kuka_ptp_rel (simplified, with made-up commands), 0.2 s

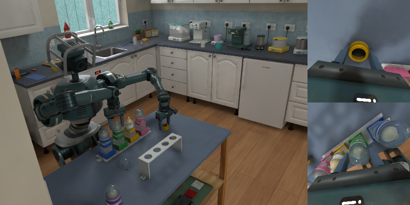R joints 116 6 -99 114 -68 75 123, 284 46 145, 1 0 -100, -34 -94 0, 59. L joints 89 79 -101 116 84 -80 -150, 370 369 15, -2 1 -100, -13 -99 -1, 58. Torso joints 373. Base. Camera 1288 -745 867, -61 67 -42, 76 65 -6

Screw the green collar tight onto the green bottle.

R: PTP_REL {A1 2.03, A2 -0.46, A3 -1.93, A4 -0.02, A5 1.58, A6 -2.20, A7 17.04}
R: GRIP(56.6)
L: GRIP(53.1)
